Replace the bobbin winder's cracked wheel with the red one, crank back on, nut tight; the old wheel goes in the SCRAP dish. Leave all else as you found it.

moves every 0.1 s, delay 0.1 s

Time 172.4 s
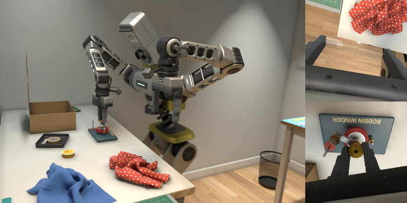C513 R440599558500600500561500421025e416508615 L510558454500600500450500586110e569514494

R500501500500558500500
R500501500500558500500
R499501500500554500500
R499501500500534500500
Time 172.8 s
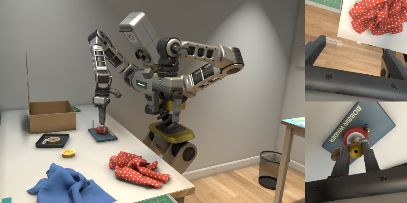C513 R440599558500600500480500402025e424500613 L510558454500600500450500586110e569514494

R499501500500513500500
hold
hold
R499501500500499500510
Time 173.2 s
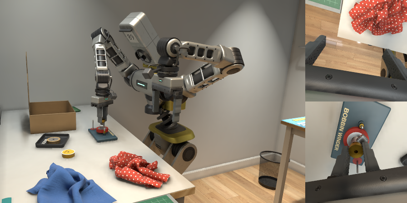C513 R440599558500600500451500413025e427498612 L510558454500600500450500586110e569514494

R499501500500499500508
R500501500500496500500
R501500500500478500500
R501500500500458500500
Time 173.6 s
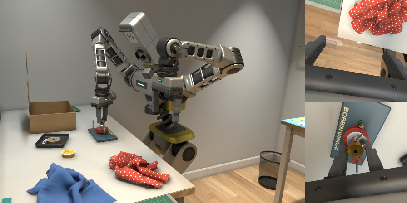C513 R440599558500600500453500412033e427498612 L510558454500600500450500586110e569514494

R500500500500448500500
R500500500500447500500e483515505
R500499500500447500500
R500499500500447500500
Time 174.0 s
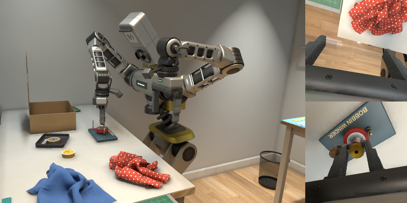C513 R440599558500600500520500402033e419504614 L510558454500600500450500586110e569514494

R500500500500447500500
R500501500500447500500
R500500500500447500500e489514502
R500500500500447500500
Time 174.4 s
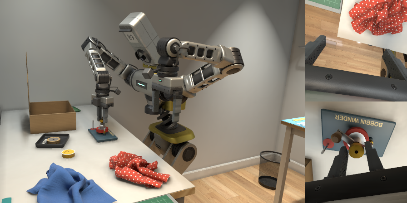C513 R440599558500600500583500445033e413511616 L510558454500600500450500586110e569514494

R500500500500447500500
R500500500500447500500
R500500500500447500500e493512501
R500500500500447500500
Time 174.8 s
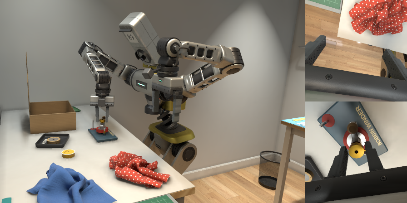C513 R440599558500600500598500520033e408518617 L510558454500600500450500586110e569514494

R500500500500447500500
R500500500500447500500
R500500500500447500500e495511500
R500500500501447500500
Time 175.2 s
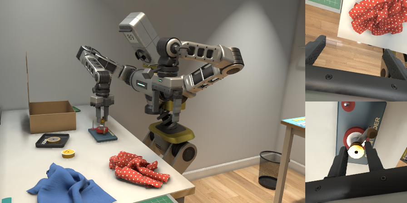C513 R440599558500600500556501583033e405523618 L510558454500600500450500586110e569514494

R500500500501447500500
R500500500500447500500e496510501
R500500500500447499500
R501500500500447500500
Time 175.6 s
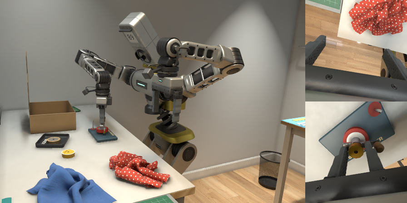C513 R440599558500600500481500598033e403528618 L510558454500600500450500586110e569514494

R500500500500447500500e497508500
R500500500500450500500
R500500500500468500500
hold
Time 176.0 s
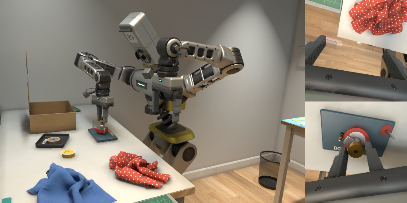C513 R440599558500600500418500557033e402532618 L510558454500600500450500586110e569514494

hold
hold
R500500500500500500467
hold
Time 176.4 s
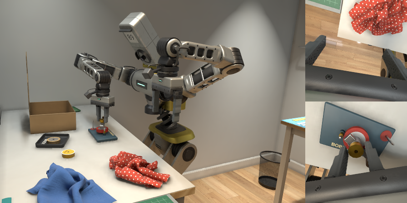C513 R440599558500600500413500549033e401532618 L510558454500600500450500586110e569514494

hold
hold
R500500500500513500500
R500500500500536500500
R500500500500552500500e504489499
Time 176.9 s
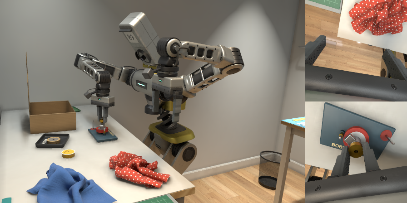C513 R440599558500600500416500554025e402532618 L510558454500600500450500586110e569514494

R499501500500557500500
R499501500500558500500
R499501500500558500500e505488500
R499501500500558500500
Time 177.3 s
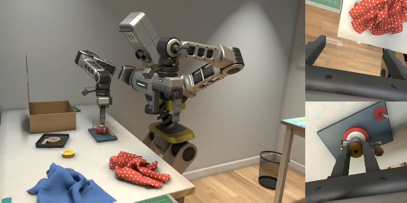C513 R440599558500600500481500598025e403528618 L510558454500600500450500586110e569514494

R499501500500558500500
R499501500500558500500e506487499
R499501500500558500500
R499501500500558500500
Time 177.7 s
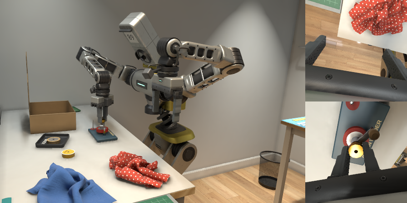C513 R440599558500600500561500579025e405523617 L510558454500600500450500586110e569514494

R499501501500558501500e509486498
R499501501500558501500
R500501501500558500500e511484497
R500501501500558500500
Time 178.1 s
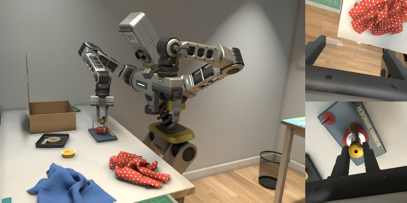C513 R440599558500600500600500505025e409517617 L510558454500600500450500586110e569514494

R500501501500558500500
R500501501501558500500
R500501501501558500500e517482495
R500501501500558500500
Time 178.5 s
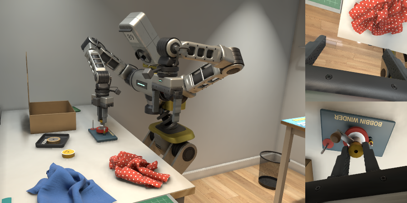C513 R440599558500600500577500436025e414510616 L510558454500600500450500586110e569514494

R500501500500558500500
R500501500501558500500
R500501500500558500500
R500501500500545500500
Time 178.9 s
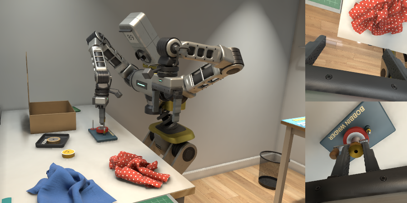C513 R440599558500600500491500400025e422502614 L510558454500600500450500586110e569514494

R500501500501522500500
R500501500500506500500
hold
hold
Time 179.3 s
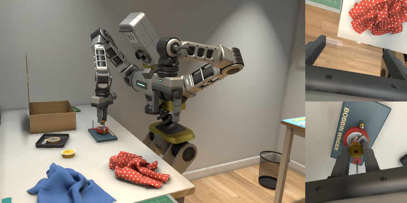C513 R440599558500600500451500413025e426499613 L510558454500600500450500586110e569514494

R500501500500499500510
R500501500500499500508
hold
hold
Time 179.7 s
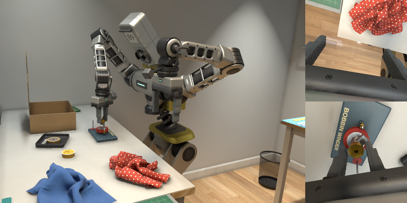C513 R440599558500600500451500413035e426499613 L510558454500600500450500586110e569514494

R500500500500488500500
R500500500500467500500
R500500500500452500500
R500500499500447500500
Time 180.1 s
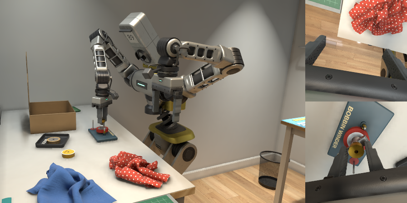C513 R440599558500600500472500404033e424501613 L510558454500600500450500586110e569514494

R500500499500447500500
R500500500500447500500
R500500501500447500500e487514503
R500500501500447500500
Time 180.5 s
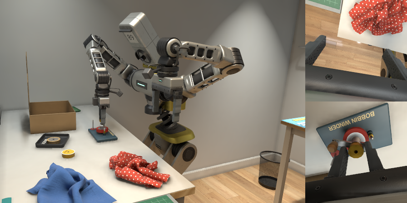C513 R440599558500600500548500412033e415508615 L510558454500600500450500586110e569514494

R500500500500447500500
R500500500500447500500
R500500500500447500500
R501500500500447500500e492512501
